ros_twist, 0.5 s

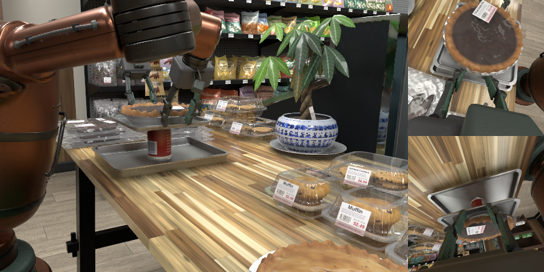R 523 -155 149, 0 55 -84, -100 0 0, 60. L 523 97 147, 0 -54 -84, -100 0 0, 59. Camera 79 -1080 319, 48 85 -21, 87 -49 1

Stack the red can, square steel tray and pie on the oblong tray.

right_twist: {linear: {x: -0.001, y: -0.062, z: 0.036}, angular: {x: 0.00, y: 0.00, z: 0.01}}
right_gripper: {position: 0.076}
left_twist: {linear: {x: 0.001, y: 0.064, z: 0.037}, angular: {x: 0.00, y: 0.00, z: 0.00}}
left_gripper: {position: 0.076}
